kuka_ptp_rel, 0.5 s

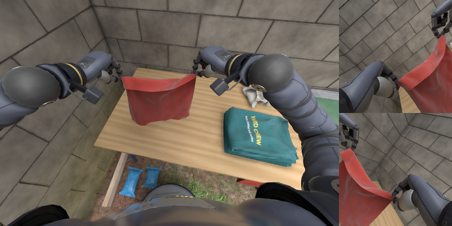R joints 45 48 -29 141 40 -77 41, 482 -132 1212, 45 21 -87, 79 36 50, 0, tips 10 42 122, 17 53 124, 7 45 63, -10 43 56, -22 42 51. L joints 63 61 -52 141 40 -66 55, 482 132 1212, 45 -21 -87, -78 37 -50, 0, tips 14 -42 123, 17 -52 125, 7 -45 63, -10 -43 56, -22 -42 51. Torso joints 796. Base. Head -5 55. Camera 122 -6 1496, 57 -5 -82, -9 -100 0

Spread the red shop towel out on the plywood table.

R: PTP_REL {A1 -0.06, A2 0.05, A3 0.04, A4 -0.06, A5 0.04, A6 0.11, A7 -0.05}
L: PTP_REL {A1 0.03, A2 -0.10, A3 -0.04, A4 -0.06, A5 -0.03, A6 -0.05, A7 -0.02}
